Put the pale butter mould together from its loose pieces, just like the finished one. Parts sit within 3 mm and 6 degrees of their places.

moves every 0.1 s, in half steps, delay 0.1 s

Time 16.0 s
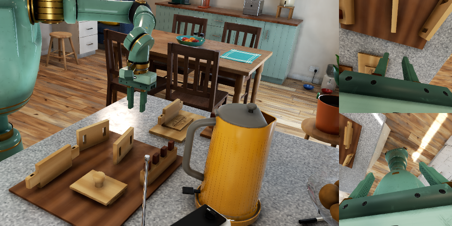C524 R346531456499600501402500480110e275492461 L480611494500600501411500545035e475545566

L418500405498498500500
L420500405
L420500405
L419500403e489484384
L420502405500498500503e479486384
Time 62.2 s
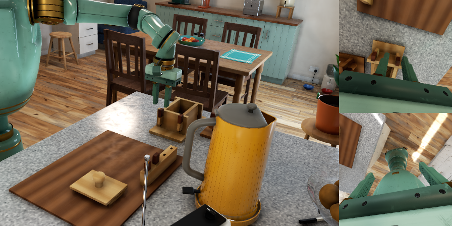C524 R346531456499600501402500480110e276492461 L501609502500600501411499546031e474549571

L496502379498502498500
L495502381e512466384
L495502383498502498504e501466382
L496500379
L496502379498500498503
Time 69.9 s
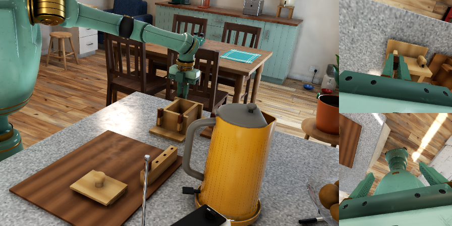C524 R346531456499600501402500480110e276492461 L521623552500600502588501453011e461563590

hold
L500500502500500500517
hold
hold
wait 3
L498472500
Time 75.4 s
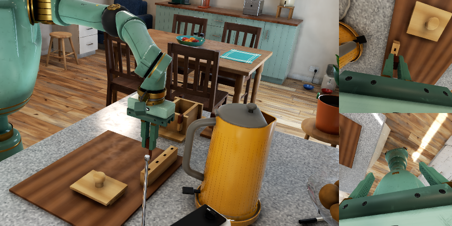C524 R346532456499600501402500480110e276492461 L496604438501600499408502540011e467538505

L541484602500418502500
L547498613502410502500
L547500613502408502500
L547500611500408502500
L545500612500408502500
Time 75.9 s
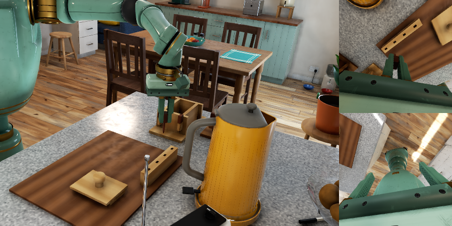C524 R346531456499600501402500480110e276492461 L506601461501600500403501474011e476536527

L547500613500408502500
L547500611500406502500
L546500610502408500500
L546500610502408500500
L547500611502408500500
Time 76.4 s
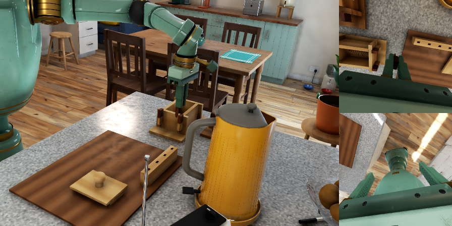C524 R346531456499600501402500480110e275492461 L519601493500600500463500407011e478543555

L547500611500410500500e487532561
L547500611500408500500e486536555
L544502610500408500500
L547502611502408500500
L546502610502410500500
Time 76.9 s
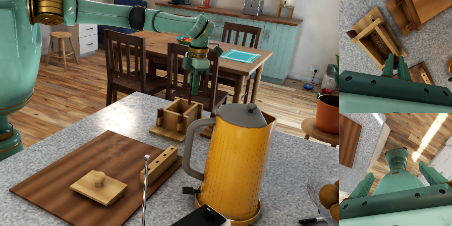C524 R346531456499600501402500480110e276492461 L529601519500600499536499407011e475550567

L543504602502416500500
L535510583502432500500e494508511
L524526557502454500500
L513536528500476500500
L506526509500490498500
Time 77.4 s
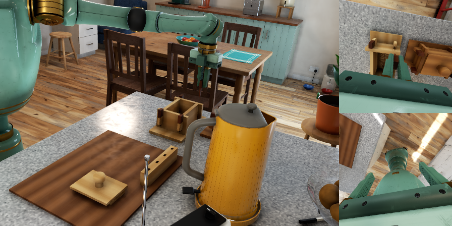C524 R346531456499600501402500480110e276492461 L539605543499600500586501449011e473552572

L500508502
hold
hold
L495510495502500500500
L492520491504498501500
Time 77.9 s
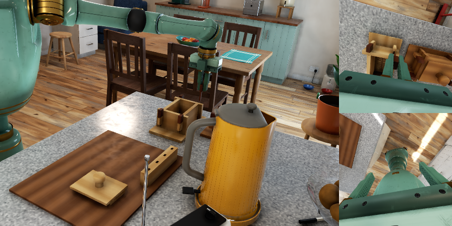C524 R346531456499600501402500480110e276492461 L539608544500600500588500453011e473553572

L493522493
L497518496
L498518500
L500514502
L500508502
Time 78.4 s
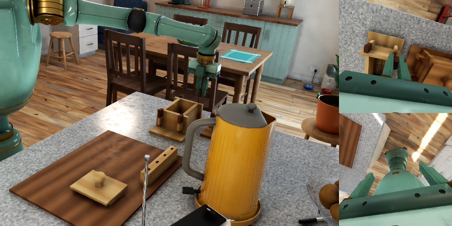C524 R346531456499600501402500480110e276492461 L538613543499600502589502454011e473553572

hold
hold
L498510500500500498500
L498522498
L498530500
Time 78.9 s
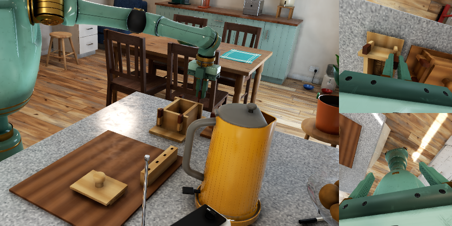C524 R346531456499600501402500480110e276492461 L538615543500600502589501454011e473553572

L500528500e499510496
L500522500
L500516500
L498512500
L498508500
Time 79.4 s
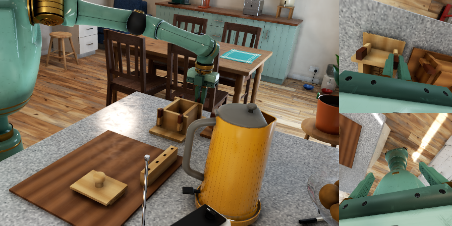C524 R346531456499600501402500480110e276492461 L538622543500600502589501454011e473555571

hold
L500500500
hold
hold
L500498500500500500517
hold
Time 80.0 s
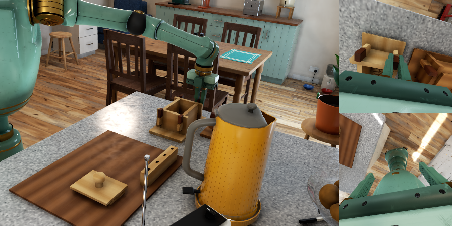C524 R346531456499600501402500480110e276492461 L538623543500600502589501454011e473555571

hold
L498500500
hold
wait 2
L500474500
L497446496
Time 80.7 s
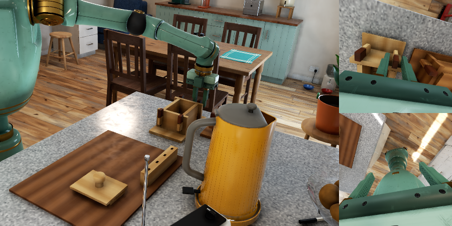C524 R346531456499600501402500480110e276492461 L538623543500600502589501454028e473555571

L484432479500504500500
L469436455500512500505
L452460427502520500500
L440488405502526500507e506494489
L432502392500528502500e508496478
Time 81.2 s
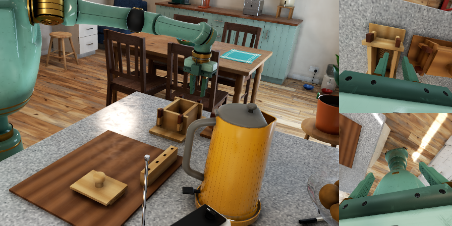C524 R346531456499600501402500480110e276492461 L533610534501600502585500447033e473552573

L432504394498528502503
L432504392498528502500
L430508393500528502503
L430506393500528502500
L432506394498528502504
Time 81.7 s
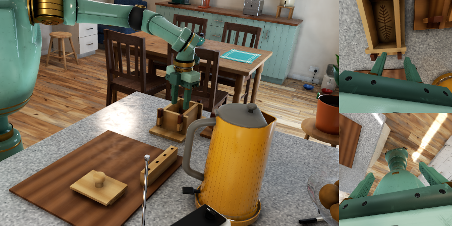C524 R346531456499600501402500480110e276492461 L516611505501600502569501427043e476548564

L432506392498528502500
L430506395498528500503
L430506393498528500500
L432506392498528502504
L432506392498528502500
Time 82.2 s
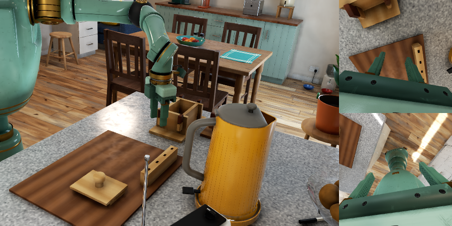C524 R346531456499600501402500480110e276492461 L498612478501600502548501413050e478541544

L432506394498528500503
L432506392498528500500e475488393
L432506392500528500504e464490393
L432506394500528500500e457498396
L432506394498528500500e450504401
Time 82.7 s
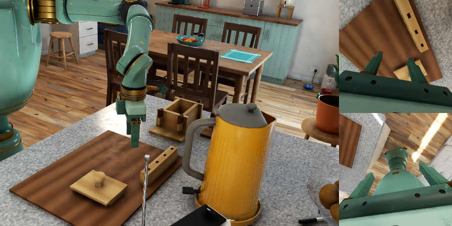C524 R346531456499600501402500480110e276492461 L481614449501600502525501403061e473538517

L437510398498528500500
L443514409498524500503
L461526440498516498500
L480534469498508498500
L496526489
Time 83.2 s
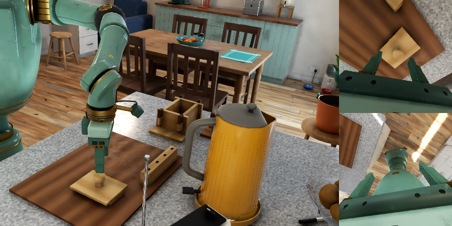C524 R346532456499600501402500480110e276492461 L466618425501600501503501400064e459542494

hold
hold
hold
L498518500500502500500
L498536500498502502500
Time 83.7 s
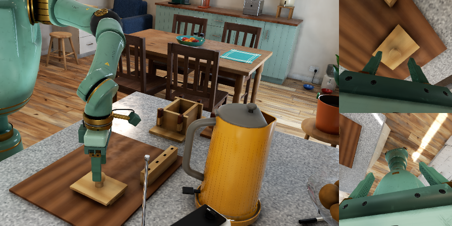C524 R346531456499600501402500480110e276492461 L465621424501600501502501400064e457544492

L498544500
L500538502
L500522502
hold
hold
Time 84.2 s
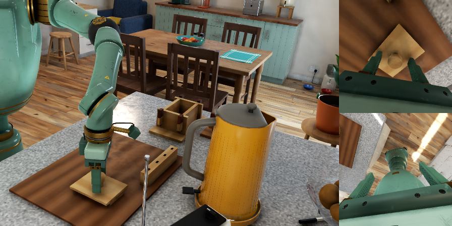C524 R346531456499600501402500480110e276492461 L465630424500600500501500400064e456550491

L498500500500500500460
L500500500500500500460
L500500502500500500460
L500498502500500500490
L498498502500500500490
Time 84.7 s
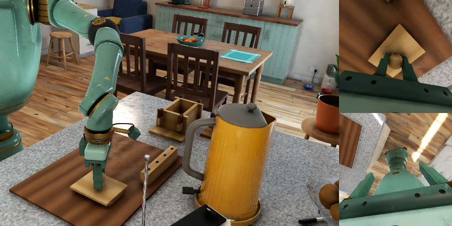C524 R346531456499600501402500480110e276492461 L465631424500600500501500400031e456550491

L498498500500500500490
hold
L500498500
hold
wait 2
L500474500
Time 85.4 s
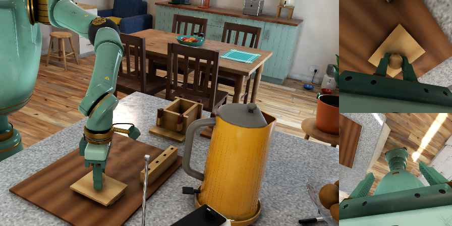C524 R346531456499600501402500480110e276492461 L465630424500600500501500400030e456550491

L500446500
L500420502
L501410506502502500500
L510410521502508500500e521446527
L522418543500518500500
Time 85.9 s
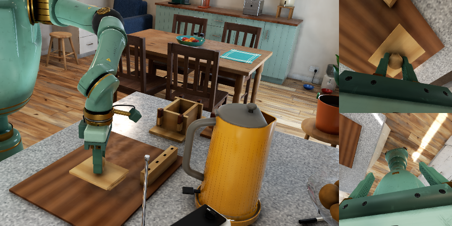C524 R346531456499600501402500480110e276492461 L465616424500600500501500400030e459542493

L542448574500532500500
L555476600502544502500
L563494613502548502500
L563498615502550502500
L561500613502550502500
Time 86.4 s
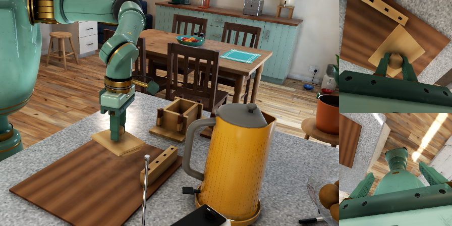C524 R346531456499600501402500480110e276492461 L476605444500600500471500404030e472536514

L559500611502548500500
L561500613502550500500
L563498615502550502500
L563498613502550502500
L563498611502550500500
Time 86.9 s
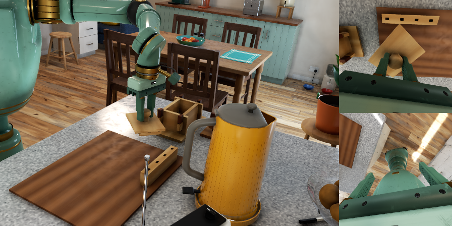C524 R346531456499600501402500480110e276492461 L492605473500600501432500426030e478541542

L563498615502550500500
L561498615502548500500
L561500613502548502500e481522575
L560500609502548502500e481524564
L557500603502546500500e481526554
